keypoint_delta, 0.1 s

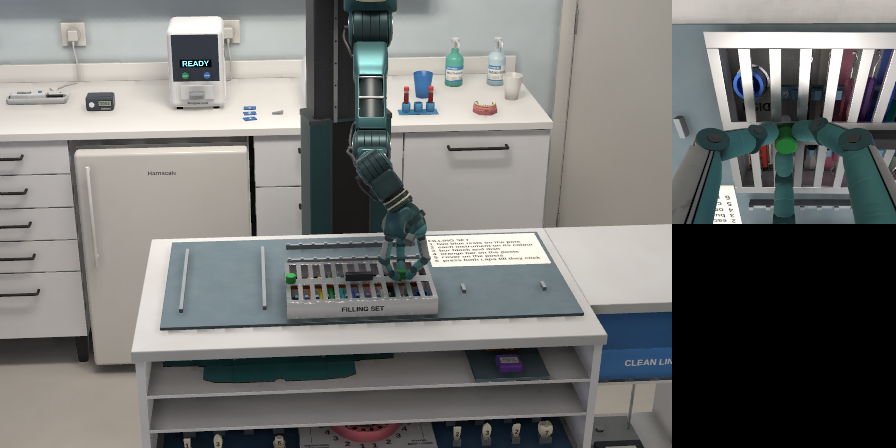R 148 1073 2134, 0 100 0, -90 0 44, 20, tips 0 -15 150, 16 9 151, -19 11 151. Base. Camera 1139, 0 41 91, 100 0 0

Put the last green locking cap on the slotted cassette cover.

R500500500505500498495500503t500497500i503501500m498501500 B500500500
